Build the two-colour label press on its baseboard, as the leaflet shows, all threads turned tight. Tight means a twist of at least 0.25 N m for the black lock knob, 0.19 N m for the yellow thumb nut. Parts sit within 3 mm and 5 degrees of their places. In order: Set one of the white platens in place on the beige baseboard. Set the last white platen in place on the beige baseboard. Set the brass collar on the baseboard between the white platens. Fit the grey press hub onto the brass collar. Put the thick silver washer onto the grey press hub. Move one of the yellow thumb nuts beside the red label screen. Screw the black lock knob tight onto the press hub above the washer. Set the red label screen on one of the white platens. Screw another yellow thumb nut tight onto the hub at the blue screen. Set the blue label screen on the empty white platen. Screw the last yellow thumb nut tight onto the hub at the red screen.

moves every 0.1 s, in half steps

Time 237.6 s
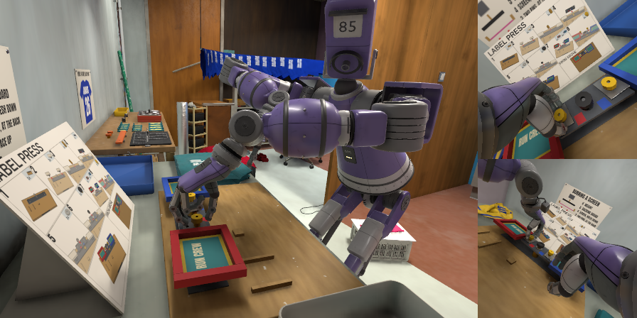C517 R505557439481595475419471450036t515521624i524572626m506572626r490540566e495494524 L479572383500600500594500534036t515478624i524428625m506428626r490460566e577518381

L498500500500412500500t500496500i500505500m500506500
L498500500500416500500i500505500
L500500500500442500500t500496500i500506500m500506500e466492530
L500502500500474500500t500496500i500506500m500506500
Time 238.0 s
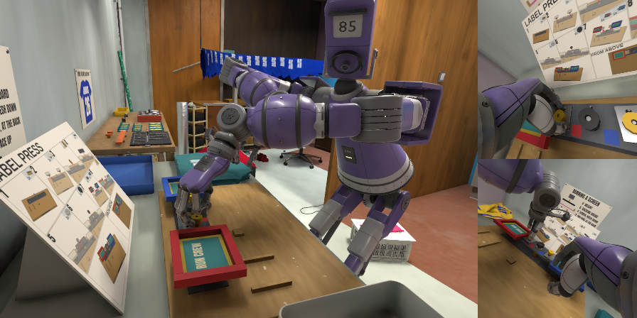C517 R505557439481595475419471450036t515521624i524572626m506572626r490540566e495494524 L479572383500600500562500578026t515475624i524433626m506434626r490460566e569516387

Lt500496500i500506500m500506500
L500504500t500501500i500506500m500506500
Li500506500
L500502500500502500500t500495499i499502499m500503498
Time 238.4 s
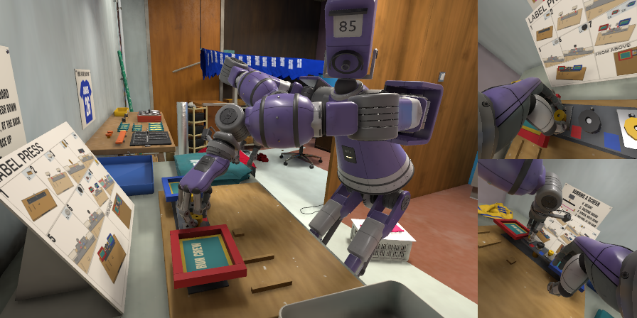C517 R505557439481595475419471450036t515521624i524572626m506572626r490540566e495494524 L479572383499600500560500580021t515475625i524439626m506440626r490460566e568516387

L500502502500520500500t501483496i499505498m500506497r500500498
L500502502500540500500t502472491i498510495m499511494r500500497
L500502500500552500500t503470490i498513495m499513494
L500502500500556500500i497515495m499514494r500500497
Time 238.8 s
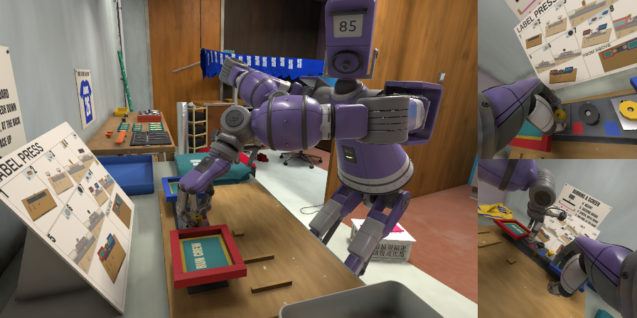C517 R505557439481595475419471450036t515521624i524572626m506572626r490540566e495494524 L479572383500600500574501567017t515472624i524439625m506440625r490460564e572517384

L500500500500550500500r500500497
L500500498500542500500e518498488
L500502498500536500500i498516494r500500497
L500502498500536500500
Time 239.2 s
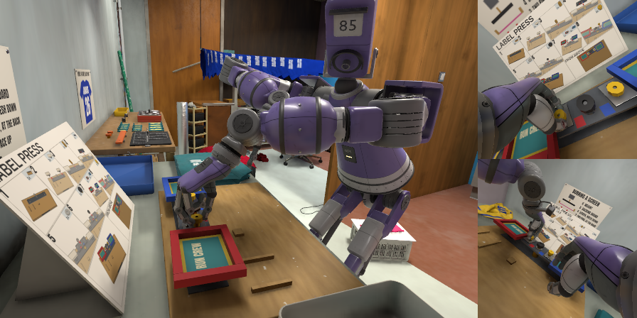C517 R505556439481595475419471450036t515521624i524572626m506572626r490540566e495493524 L479572383500600500592501538016t517471624i523439626m505441625r490460561e576517381

L500502498502536500500t500472489m500512494r500499497
L500500498500536500500
L500500498500538500500
L500502498500538500500r500499498
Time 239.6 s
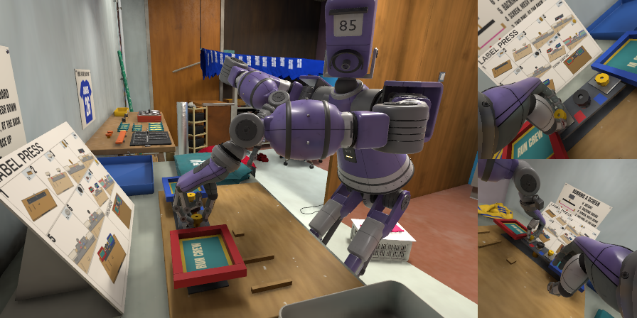C517 R505557439481595475419471450036t515521624i524572626m506572626r490540566e495493524 L479572383500600500599501512016t517471624i525439626m505441625r490459558e578520380

L500502498500536500500
L500500498500534500500
L500502498500526500500
hold
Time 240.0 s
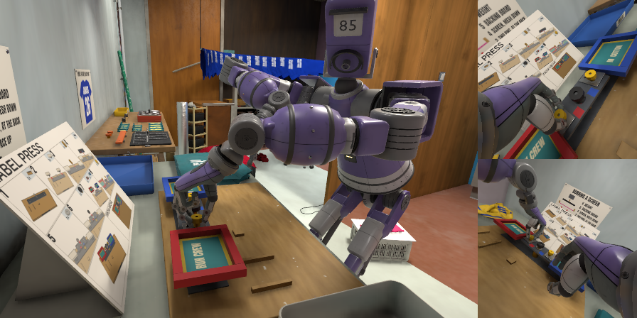C517 R505557439481595475419471450036t515521624i524572626m506572626r490540566e495493524 L479572383499600501599501485016t517471624i525439626m505442625r490458556e577523381

Lt498472489r500499500
hold
hold
L500500498500522498500
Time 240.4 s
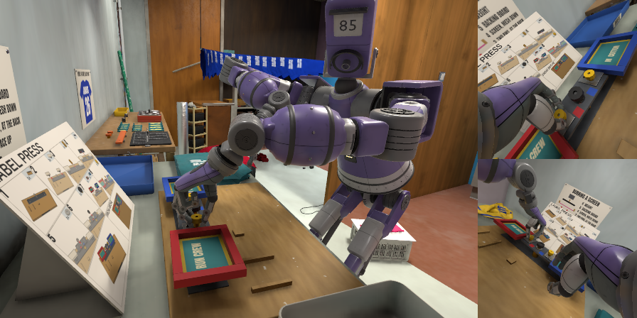C517 R505556439481595475419471450036t515521624i524572626m506572626r490540566e495493524 L479572383499600501599501484016t517471624i525439626m505441625r490457556e576523381

L500500498500548498500
L500502498500552500500
L500502498498542500500
L500500498498536498500
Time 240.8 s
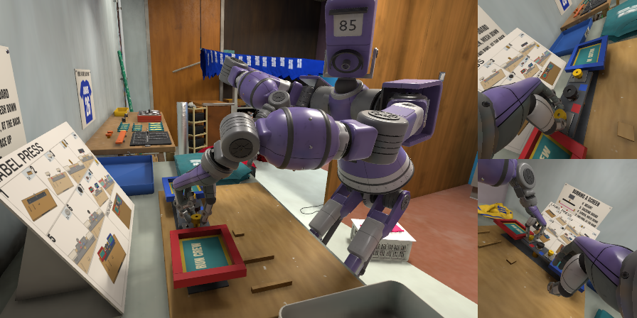C517 R505556439481595475419471450036t515521624i524572626m506572626r490540566e495493524 L479572383499600501589501454016t517471624i525439626m505441625r490457556e570525386

L499500496500534498500
L500500498500522500500
hold
hold
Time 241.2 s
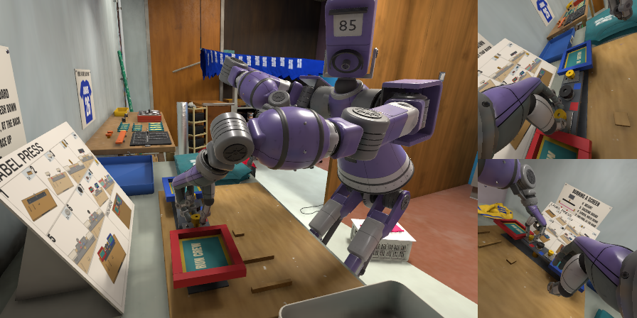C517 R505556439481595475419471450036t515521624i524572626m506572626r490540566e495493524 L479572384499600501580501440016t517471624i525439626m505441625r490457556e565525391

Lt497473490m500511495
Lt497477492i497513495m500510496
Lt498490497i499506498m500504498
Lt500501500i500499500m500500499
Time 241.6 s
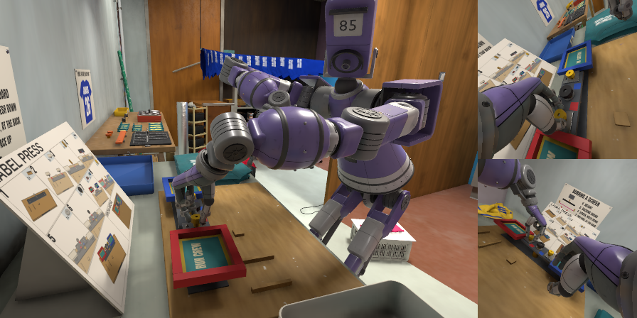C517 R505556439481595475419471450036t515521624i524572626m506572626r490540566e495493524 L479572383499600501580501440016t517471624i525439626m506441626r490457556e565525391

Li500499500m500499500
L500500498t499501500i500499500m500498500
Lt499502500i500499500m500498500
Lt499504500i500496500m500495500
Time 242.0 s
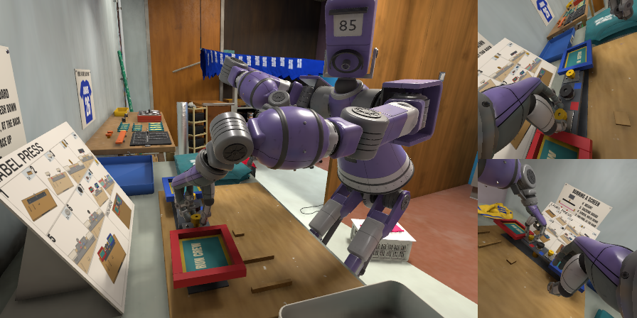C517 R505557439481595475419471450036t515521624i524572626m506572626r490540566e495493524 L479572383500600501580501440021t517473624i525436626m506439626r490457556e565525391

Lt499508500i500490499m500490500r500502505
Lt499505500i499491499r500503506
Lt499502500i499495500m501494500r500502508
Lt499500500
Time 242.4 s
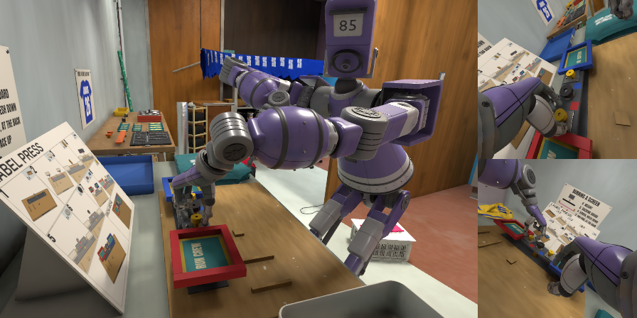C517 R505557439481595475419471450036t515521624i524572626m506572626r490540566e495493524 L479572383500600500580500440035t516478624i525427625m506429626r490460562e565525391

Li499501500r500500504
Lt498500500
L500498500t499500500
hold
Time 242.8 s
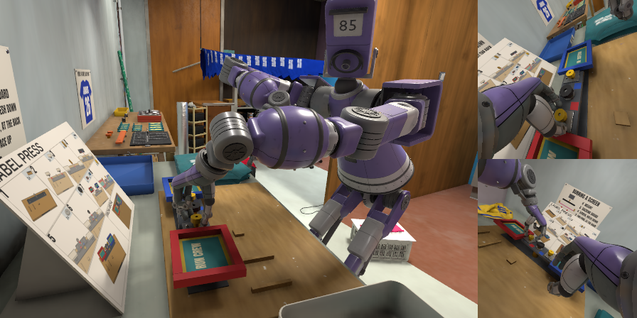C517 R505557439481595475419471450036t515521624i524572626m506572626r490540566e495493524 L479572383500600500580500440035t515478624i524428625m506429626r490460566e565525391

hold
hold
L500500498500478500500
L500500498500452498500e553496450
L502500500500436500500
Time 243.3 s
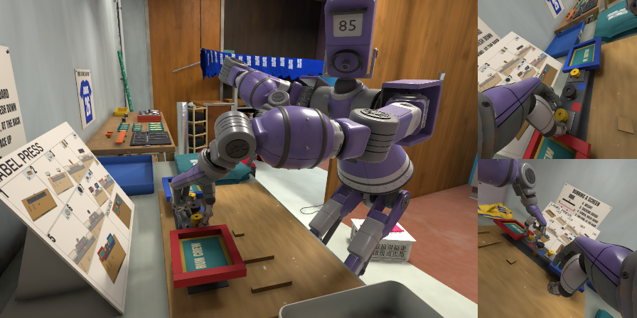C517 R505557439481595475419471450036t515521624i524572626m506572626r490540566e495494524 L478572383500600500589500454035t515478624i524428625m506429626r490460566e570524386

L502500502500428502500
L500496502500420502500
L499498504500418502500
L498500502500416502500
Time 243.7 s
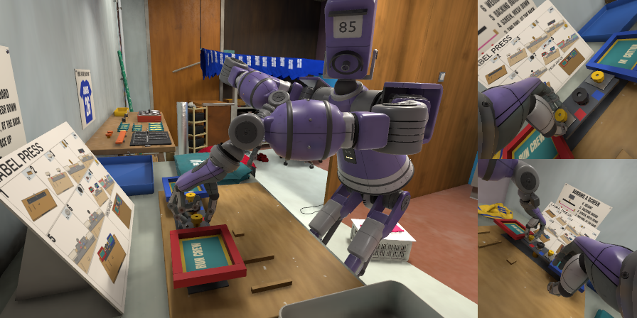C517 R505556439481595475419471450036t515521624i524572626m506572626r490540566e495494524 L479572383500600499600500509035t515478624i524428625m507429626r490460566e577519380

L500500500502416500500e483470514
L500500500502412500500t500499500i500501500m500502500
L498498500500408502500t500495500i500505500m500506500
L498500500498408500500
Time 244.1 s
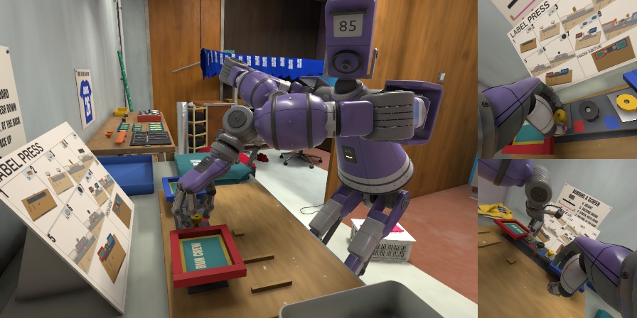C517 R505557439481595475419471450036t515521624i524572626m506572626r490540566e495494524 L479572383500600500576500566032t515477624i524429625m506431626r490460566e572515384

L500500500498434500500t500495500i500505500m500506500e457494538
L500502502500470500500t500501500i500505500m500506500
L502502500i500505500m500506500
Li500505500m500506500
